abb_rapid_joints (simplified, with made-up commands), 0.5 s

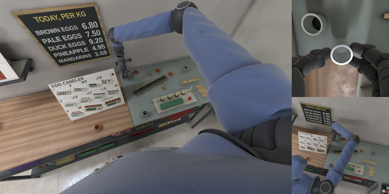R joints 90 13 -112 74 -69 6 -33, 877 -8 77, 1 0 -100, -100 -9 -1, 32, tips 0 -28 176, 15 28 178, -15 26 178. Torso joints 810. Base. Head -14 56. Camera 128 -21 793, 54 -14 -83, -25 -97 0
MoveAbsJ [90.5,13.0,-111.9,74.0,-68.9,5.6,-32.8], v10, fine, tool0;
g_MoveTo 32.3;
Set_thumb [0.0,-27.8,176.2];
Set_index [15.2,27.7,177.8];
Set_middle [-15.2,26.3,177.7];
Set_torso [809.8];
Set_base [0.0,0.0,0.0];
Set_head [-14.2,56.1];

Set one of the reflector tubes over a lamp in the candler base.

MoveAbsJ [92.8,24.8,-113.1,85.3,-68.8,4.0,-34.1], v300, fine, tool0;
g_MoveTo 17.7;
Set_thumb [0.0,-18.9,173.6];
Set_index [15.2,20.1,176.0];
Set_middle [-15.2,19.7,175.9];
Set_base [-0.1,0.0,0.0];
